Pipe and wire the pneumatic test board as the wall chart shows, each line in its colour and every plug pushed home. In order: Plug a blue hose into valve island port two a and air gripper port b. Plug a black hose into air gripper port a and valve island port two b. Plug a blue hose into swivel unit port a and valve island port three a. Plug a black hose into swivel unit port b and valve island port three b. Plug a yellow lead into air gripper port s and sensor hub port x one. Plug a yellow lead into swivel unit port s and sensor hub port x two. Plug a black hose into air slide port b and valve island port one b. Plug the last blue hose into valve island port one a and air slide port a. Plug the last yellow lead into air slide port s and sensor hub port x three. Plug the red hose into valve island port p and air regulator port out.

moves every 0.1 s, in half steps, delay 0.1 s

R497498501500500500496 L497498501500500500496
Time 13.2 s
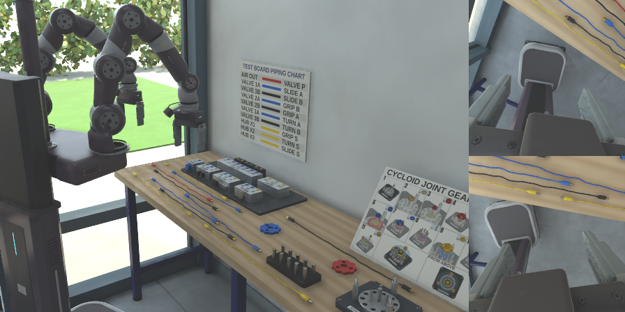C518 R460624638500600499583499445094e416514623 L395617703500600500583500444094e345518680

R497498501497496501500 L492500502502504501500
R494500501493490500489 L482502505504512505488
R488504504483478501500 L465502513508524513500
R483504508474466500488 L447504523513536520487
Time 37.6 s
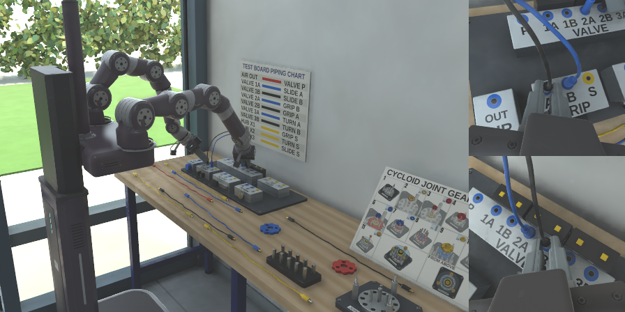C518 R515680752514576563598499480012e472586681 L468678767563576515521501402011e411571741

hold
R497514493 L496514499
R497522493 L494522499
R496528491 L494526499
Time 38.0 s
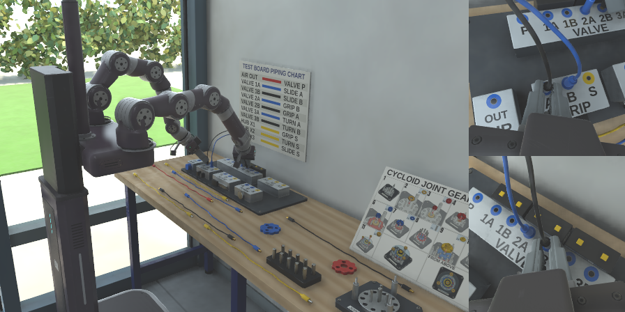C518 R515680752514576564598499480012e472587681 L468678767564575515521501402011e411571741

R496530491 L492530498
R497528493 L494524499
L495520497
R497512495 L497512497
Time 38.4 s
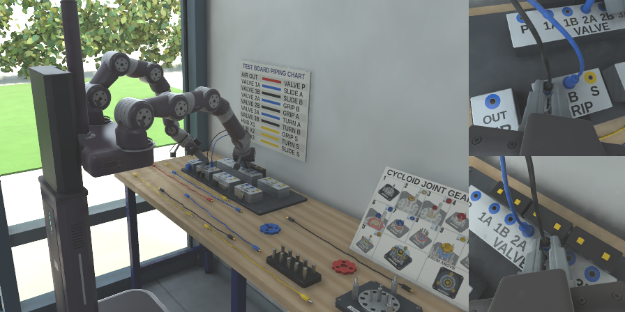C518 R515682752514575564598499480012e473589681 L468680767565575515521501402011e411573742

R497502497 L497502497
R497500497 L498500498
hold
hold
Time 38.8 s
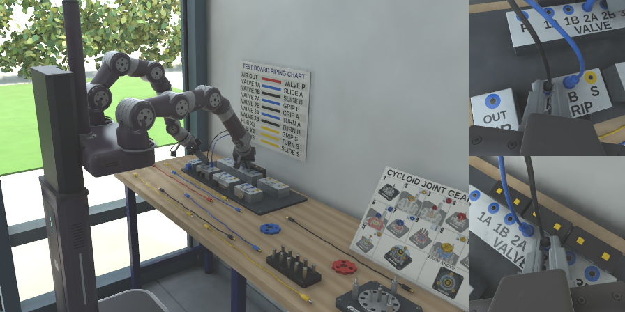C518 R515682752513577563598500480012e472587681 L468680767563577514521501402011e411572741

hold
hold
hold
hold
R497500497500500500510 L497500497500500500510
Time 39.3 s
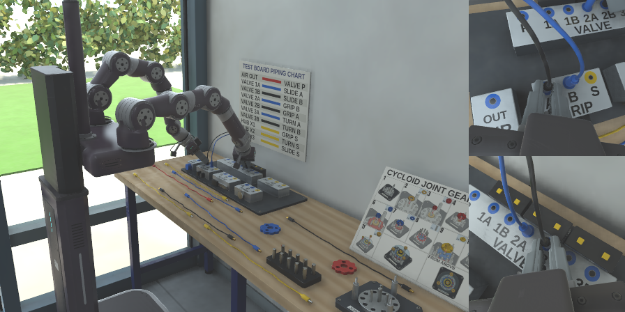C518 R515682752514577563598499479012e472587682 L468680767563577515521501402011e411572741

R497500497500500500507 L497500497500500500508
hold
hold
R497490493 L497492497
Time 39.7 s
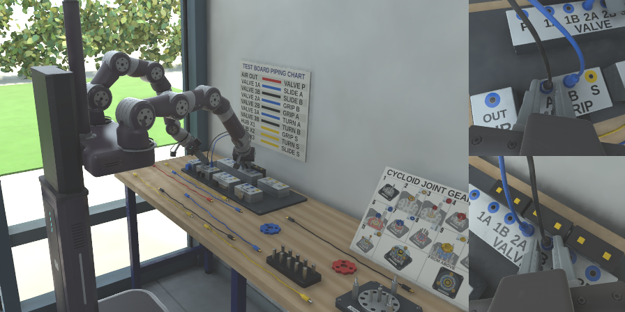C518 R514682752513577562598500479019e472587682 L468680767563577514521501402019e411572741

R496478489 L491478496
R495462476 L479462495500502502500
R489446455 L461450490502504509500
R482440435498498502500 L446448486506510520503
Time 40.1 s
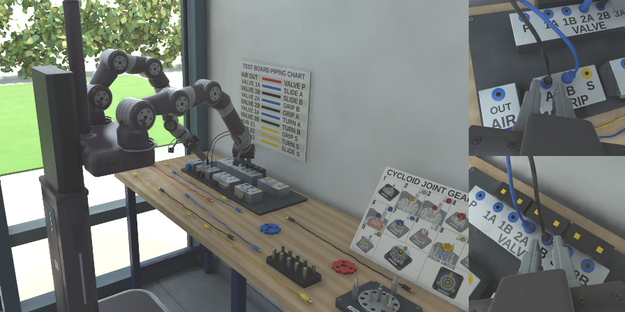C518 R514676749514577563598499479019e472581681 L464674766562578514520501402019e409567741

R470450420492498500500 L434462486509516533500
R456464413484496501500 L437482488512522539507
R437474413475492501500 L452498496515528542500
R426480416469488499500 L463508502519530545508
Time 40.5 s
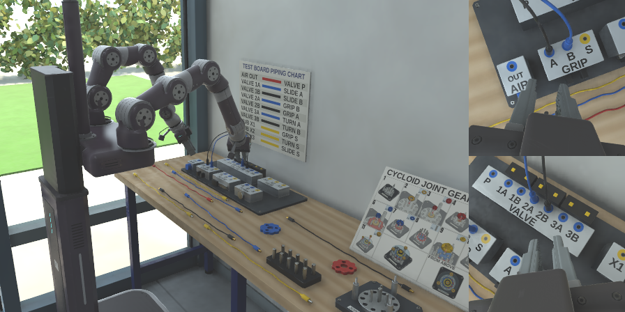C518 R507666732513581557598498481019e472562675 L451668763543589514506513401029e404554738

R420482417466486497500 L466512505521530545500
R420484417466484495503 L466510505521528545508
R430486417467484491500 L468508505521528545500
R450494418464484488513 L468510505518528547505
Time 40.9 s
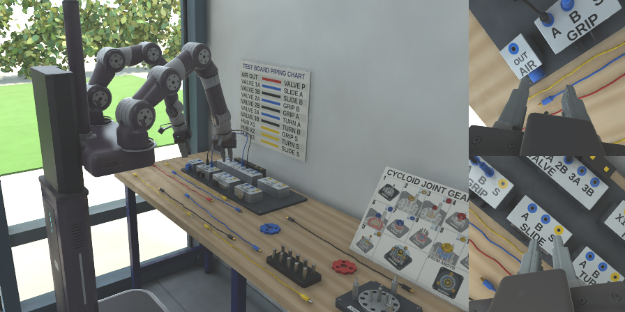C518 R491661714511592538599490493022e463547671 L444670765516596521478524406045e410552736

R483504420459482481500 L468510507518528547500
R508512424456482476510 L470510508518528547500
R519514424452480475500 L472510508518530547500
R522514427451480479507 L472510508519530545500
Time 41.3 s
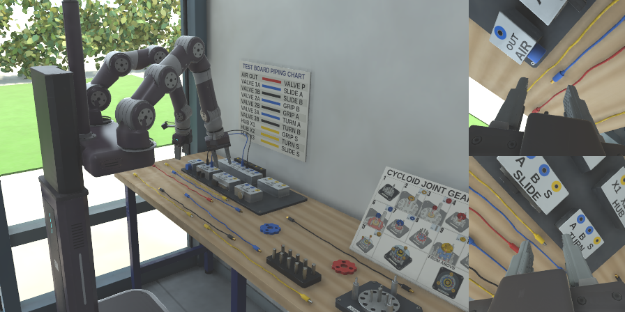C518 R489662698523597512596476511042e458541672 L438672767488594533450523417050e418555733

R524514429449480481500 L472510508519528545500
R525518432449480483500 L474508507518528547500
R524524436448480487500 L476506507516526547500
R524530438447480490500 L478506507515524542500
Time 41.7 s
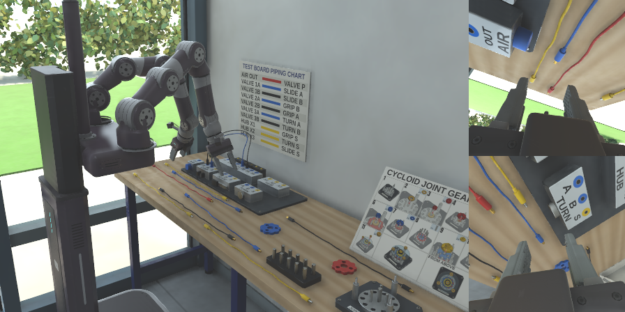C518 R495666683536591481589472536049e458546676 L432674768467580549428511432050e426563729

R524532438446480492500 L482504506514518532500
R523532440448482493500 L487502501508512518500
R521532441448482495500 L494500501504506509500
R519526451454484496500
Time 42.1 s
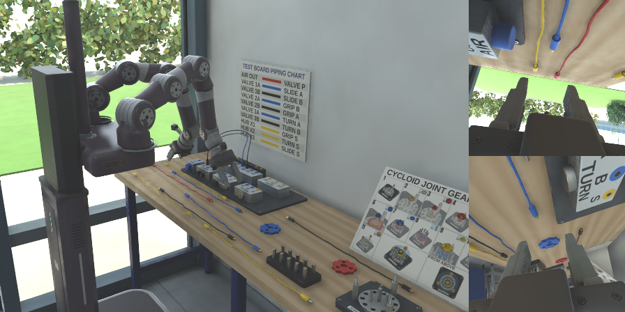C518 R501673670544577454581487557049e462560682 L429675770458569559419500442050e430572726

R514518464468488497500
R507510477480494498500
R502504490490498498500
hold
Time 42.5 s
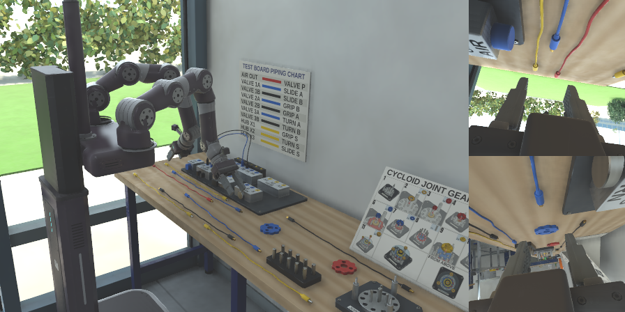C518 R503677663549565441577500564049e464571685 L429675770457568560419500442050e430572726

hold
hold
hold
R500508498500500500467 L498508498500500500465
R500518498 L497518497
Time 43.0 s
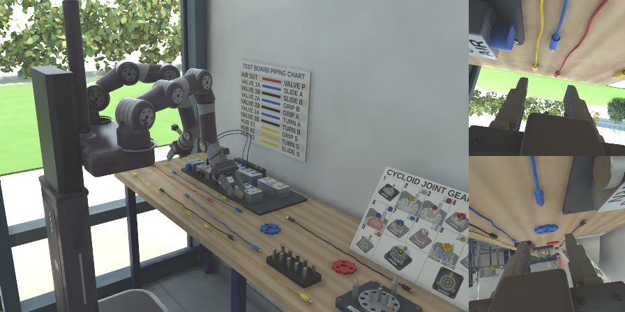C518 R503677663549564441577500564048e464572686 L429676770457568560419500442050e430572726

R500526498 L498526498500502500500
R500530500 L498532498500504500500
R500534500 L498534498
R500534500 L498534498500504498500
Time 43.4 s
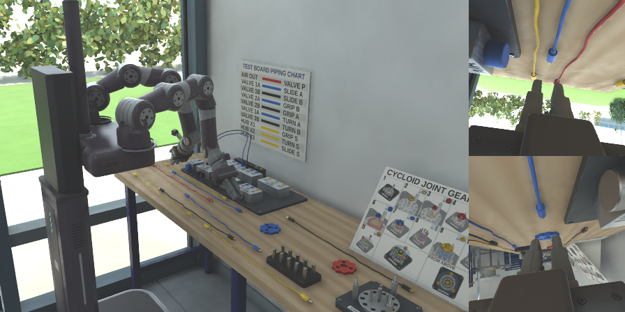C518 R504684663549564441577500564016e465578686 L429682769458568560418500443015e431578726

R500528498 L498528498
R498522498500498500500 L498522498
R498524500 L498526498
R498530500 L498530500
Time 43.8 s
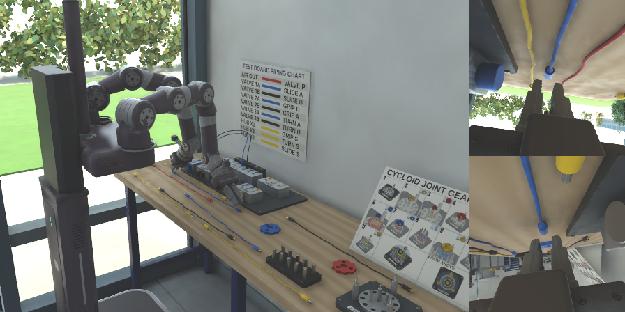C518 R504690663549564441577500564016e465584687 L429689769459568561417500444015e432584725

R498528500 L498526500
R498520500 L498520498
R498510498 L498510498
R498508498502500500484 L498508498498502500485
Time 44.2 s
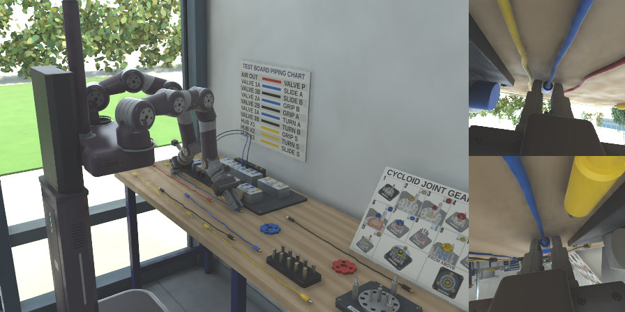C518 R504694663550564441576500564015e465590687 L429693769459567562417501444015e432589725

hold
R500508500502500502500
hold
hold
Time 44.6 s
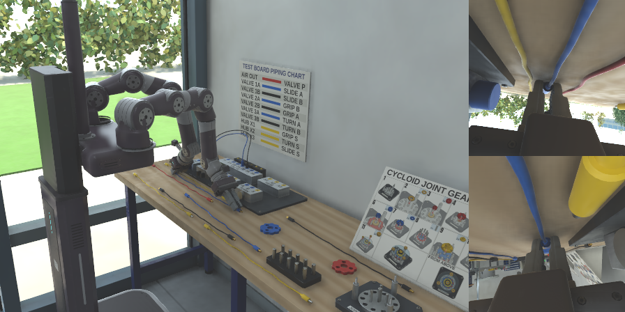C518 R504694663549563441577500564012e465590687 L429693769460567562417501445012e433589725

hold
R502498502 L498498498
R499484504504500501500 L499484496496498499500
R495460505510504500500 L502460490494494490500
R489440506518510502500e503462497 L506440483492488482500e495420505
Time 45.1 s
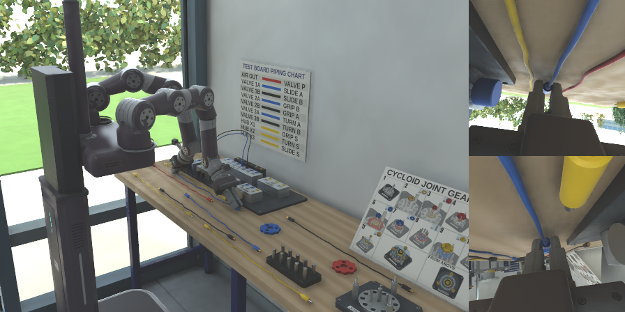C518 R504693664549565442577499564012e465588687 L430691769460569560417501444012e432587725

R484436509526514502500 L507438477486482472500
R483442513536518504500 L509444475483476464500
R485446513538522504500 L512448474480474459500
R487446514538524504500 L514448474481474457500
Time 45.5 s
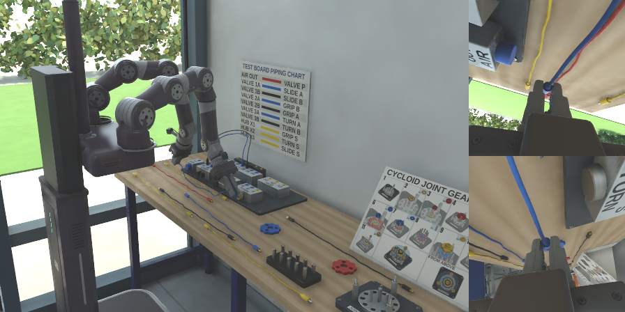C518 R501680667542577453584487553012e465570683 L432679764471583547428513432012e429568727

R486446515540524505500 L516444475481474457500
R484444515542524505500 L516442473479474455500
R484444515542526503500 L516442473479474455500
R486446517542526503500 L518444473481476455500
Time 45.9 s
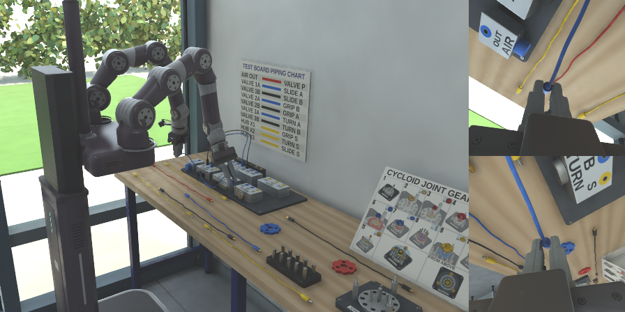C518 R498668670533590472592477532012e464551674 L435667758494595531448524418012e417550728

R487456532541522507500 L524452466479480455500
R487470550543518509500 L532464456477484454500
R490490576546514512500 L545482442475486454500
R490506594548510515500 L556496430471486455500
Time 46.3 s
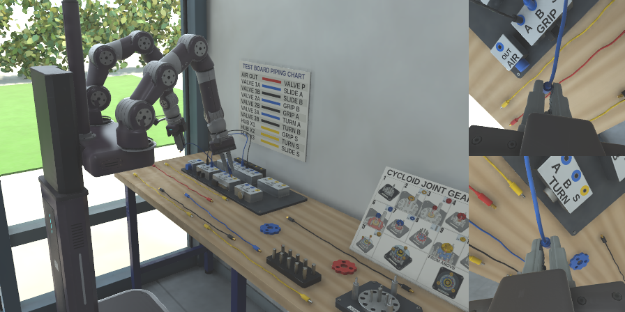C518 R495660679525597497596475509012e461539665 L442657750523596518469525408012e404540726

R492514601544508516500 L558504429471484457500
R497516600542506515500e514514511 L553504434472480459500e473540474
R510516594540506515500e528538514 L539504451476478462500
R526518589538508514500 L523502468478476469500
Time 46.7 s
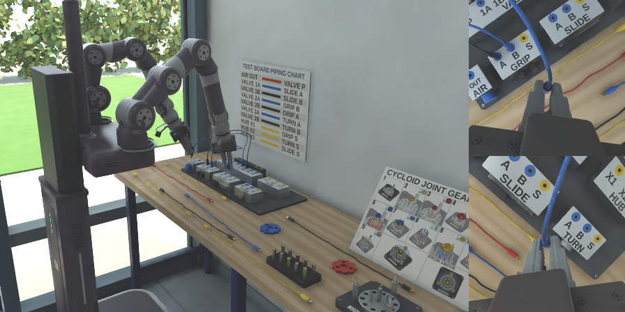C518 R494664700515596525599485496012e464543667 L454659736550586504488512401012e398546720

R553518585539510510500 L506500489485474476500
R572522581540512507500 L493502505490472481500e492514500
R579520579538512504500 L487504514491474486500
R578518576534512501500 L484502519495476487500e502508511
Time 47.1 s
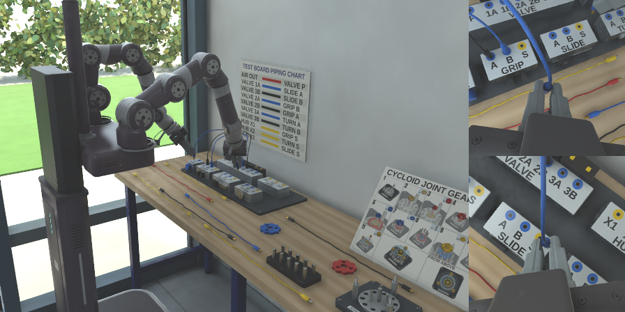C518 R505669718510587549599496486012e472556670 L455659735563577507509501400012e394551718

R561514575527508500500 L480500524496482489500
R545512573520506500500 L476502527497488493500
R529510574 L472502535
R518508569 L472500537500498500500
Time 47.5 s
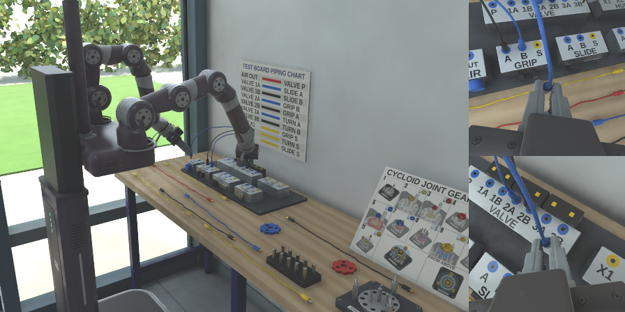C518 R517674735512577562598501480012e477571672 L451660740567573512521497402012e394552721

R509506553 L478500528500498500500
R507502534 L486498517
R503498515502500498500 L494498507
hold
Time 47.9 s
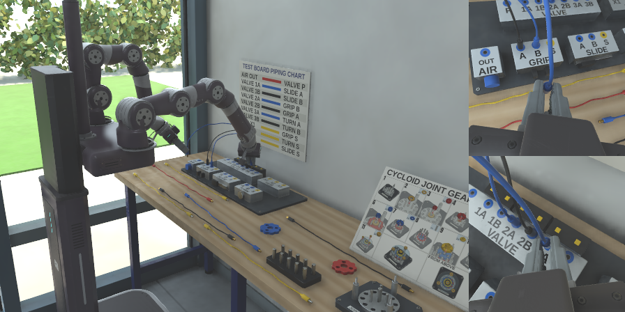C518 R520675745512577562598500480012e476580677 L447660746567573512522497402012e391552726

hold
L498498498
R498500500
R498508500
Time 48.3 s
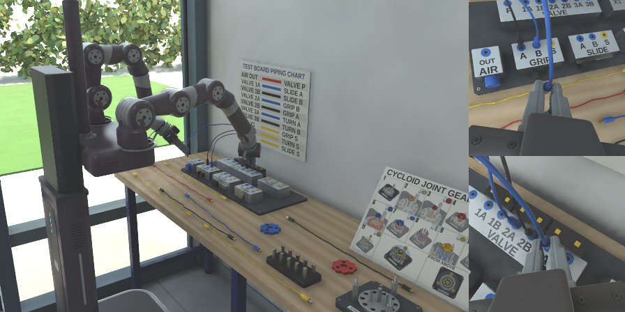C518 R520675745513577563598500480012e476580677 L447660746567573513522497402012e391552726

R498514498500500498500
R498516498
R498516498
R498514498
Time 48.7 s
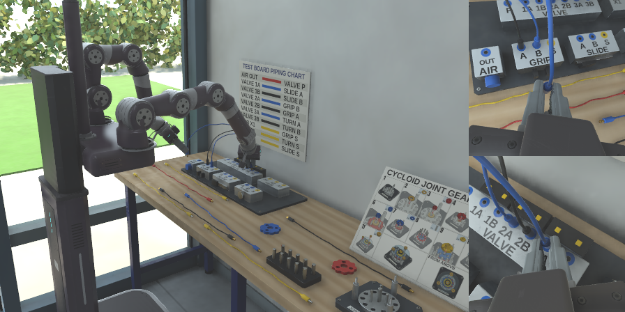C518 R520678745513577563598500480012e476583677 L447660746567573513522497402012e391552726

R498512498
R498512498
hold
hold
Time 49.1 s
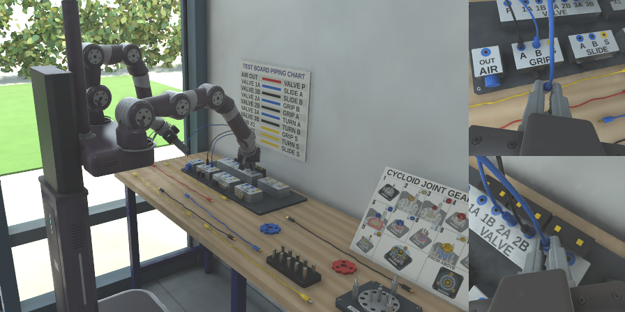C518 R520680745513576564598499480012e476585677 L446660746567573513522497402012e391552726

hold
R499514496
R497522493
R497526493
R498530491
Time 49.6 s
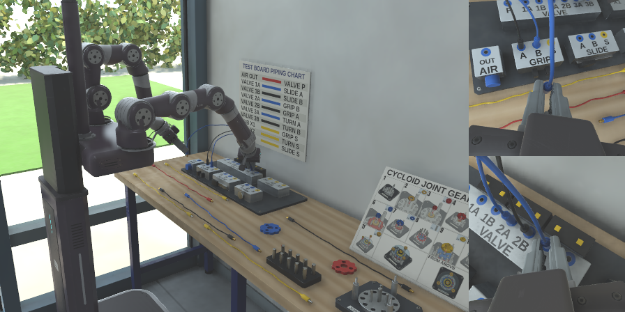C518 R520681745513575565598499481012e476586677 L446660746567573513522497402012e392552726

R497526493
R497520493
R497512495
R497502495
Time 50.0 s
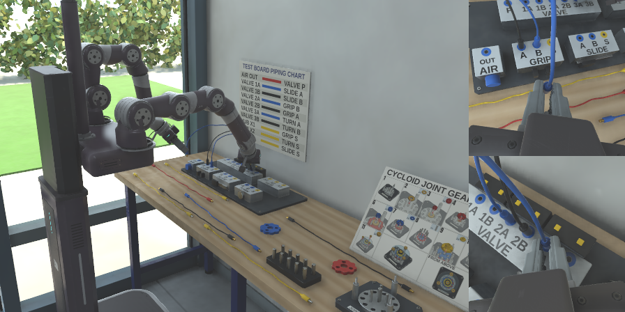C518 R520682745513575565598499481012e477587677 L446660746567573513522497402012e392552726

hold
R497500495
hold
hold
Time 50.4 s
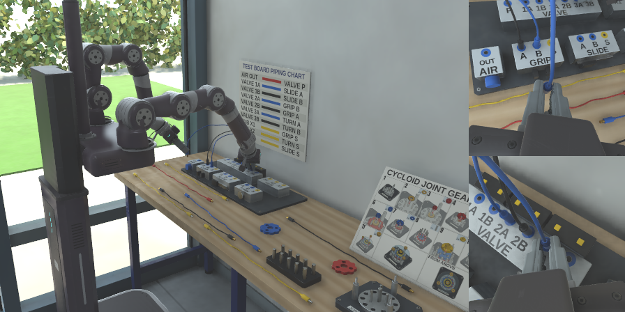C518 R520682745513576564598500480012e476586677 L447660746567573512522497402012e391552726

R497500495498500500510
R497500495498500500507
R498496498
R497484493 L498498500497500497500
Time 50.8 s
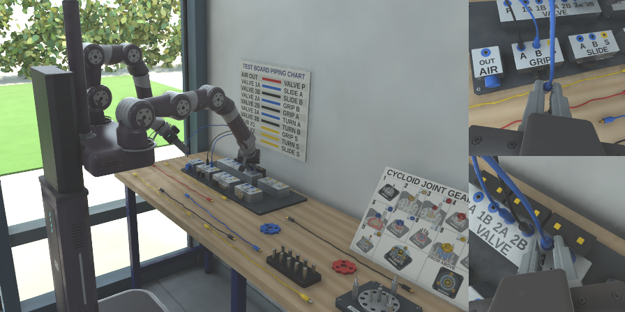C518 R520682745513576563598499480019e476586677 L447660746567573512522497402012e391552726

R498470483 L498500502490500492500
R499456465 L498500502483500486500
R505448448 L502500498477500483500
R516458428 L516502483477500485500
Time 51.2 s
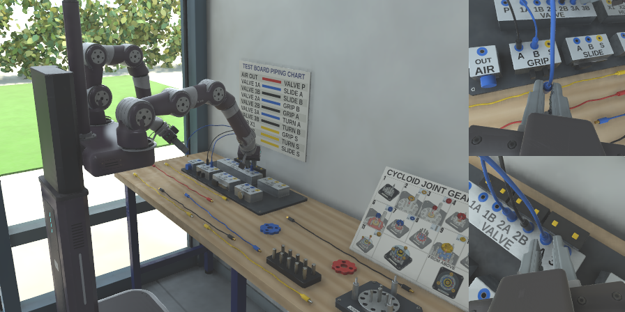C518 R520675739514576563598499480019e477575674 L447660747572569505521486403012e392555732

R527474412 L534504466479500485500
R535480403500500502500 L553506452481500486500
R536484401 L566508441484500488500
R526486399498506502500 L569510437486500489500
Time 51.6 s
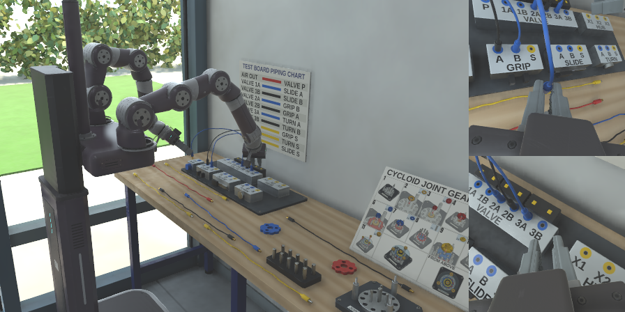C518 R525669723514576563598499480019e482569665 L454662741579562496519470407012e396559732

R510484400498514500500 L569510435486502489500
R487482401500524500500 L567508437490500492500
R470480401500532502500 L567506437495500495500
R462480400500538502500 L567506437502500500500
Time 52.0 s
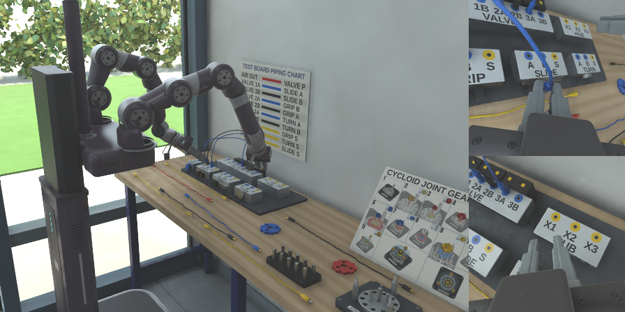C518 R528666702520576562595499470019e484560653 L470664727583555490516459410012e407566725

R459482397500540500500 L569506437507500504500
R459482399498538500500 L567506437509500506500
R461484408498536502500 L567506437509500506500
R470488430500528502500 L566506443511500506500
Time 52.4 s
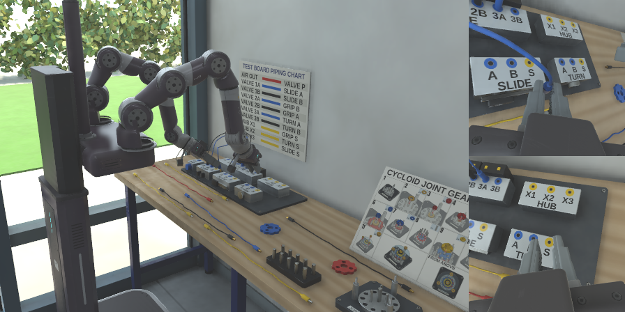C518 R519660677539576552581500441019e480548642 L488667711581558492517464408012e416570710

R480490453500518500500 L564508452512500509500
R489494477498510500500 L562512469518500512500
L559512484525500518500
L554514497528500520500
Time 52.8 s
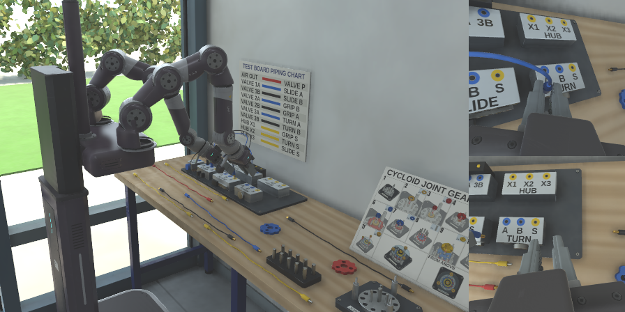C518 R515659669545576547573500432019e479546639 L501669703578563498519473406012e421573703

R498498500 L547512502527500518500
L534508501519500514500
L521504498512500511500
L507502497507500506500
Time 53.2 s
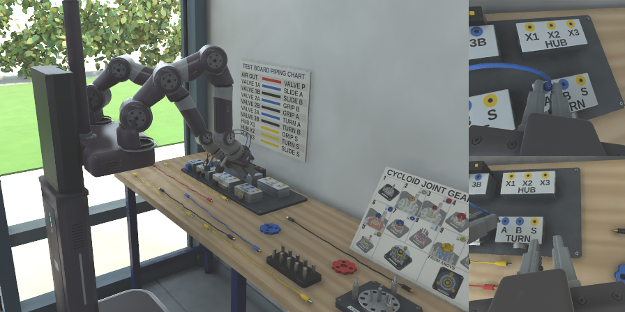C518 R515659669545576547573500431019e479546639 L512672703569572510522493403012e429576698

L500498500
hold
hold
hold
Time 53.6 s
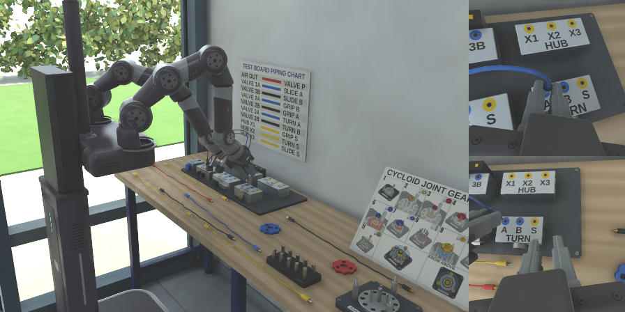C518 R515659669545576547573500431019e479546639 L513672703567573513522497402012e431576697

hold
R498498502 L496498501
R497496503
hold
L498496502
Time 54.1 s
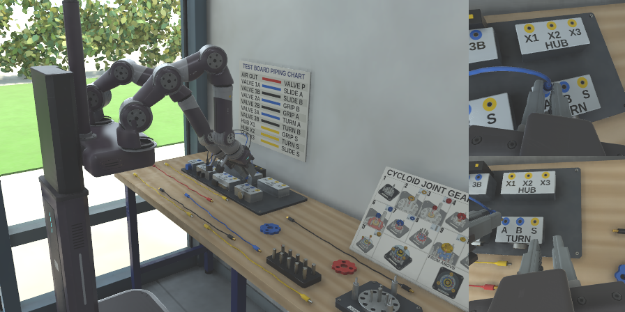C518 R515659669544576547573500431019e479546640 L513672703567573512522497402012e431576697

hold
hold
L498508498504500499500
L498518498506500499500
L497518497
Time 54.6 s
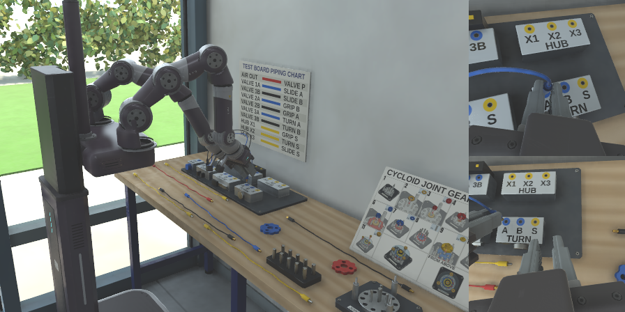C518 R515659669545576547573500431019e479546640 L513673703567573513522498402012e432576697

L497514497
L496514499
L496512501
L496510501
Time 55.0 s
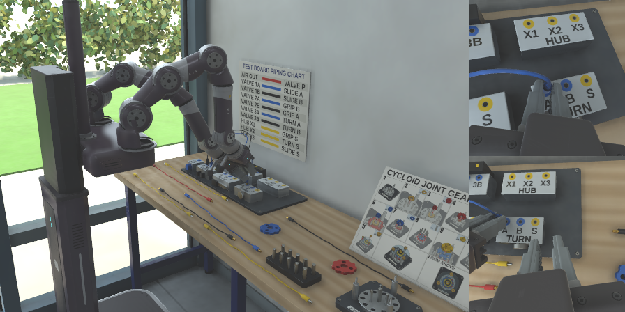C518 R515659669545576547573500431019e479546640 L513677702568572515522499402012e432580696

hold
hold
hold
L494514501
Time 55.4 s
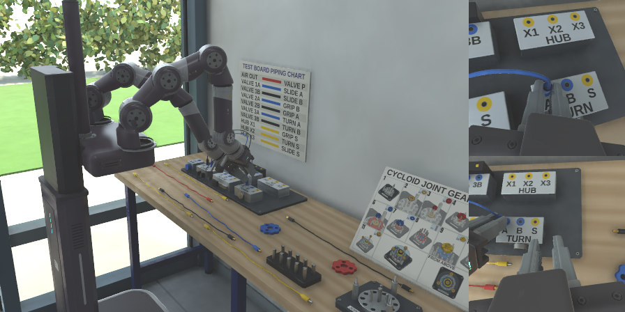C518 R515659669545576547573500431019e479546640 L513678702568572515522499402012e433580696

L492522500
L492526500
L492528500
L492524500
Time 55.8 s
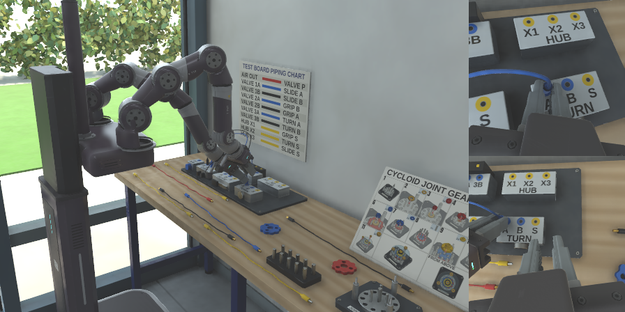C518 R515659669545576547573500431019e479546640 L513679702569571515522500402012e433582696

L492520500
L492510500
L494502501
L494500501499502506500
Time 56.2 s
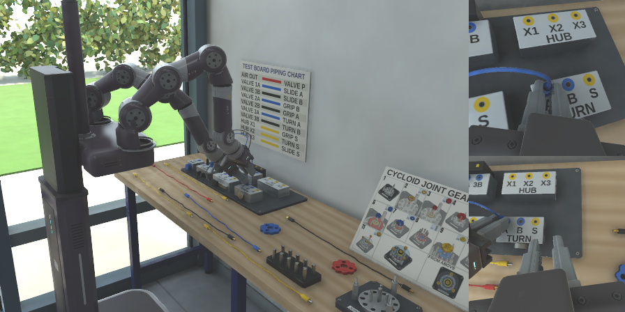C518 R515659669545576547573500431019e479546640 L513679702569571515522500402012e433583696

hold
hold
hold
L494500501500500502510
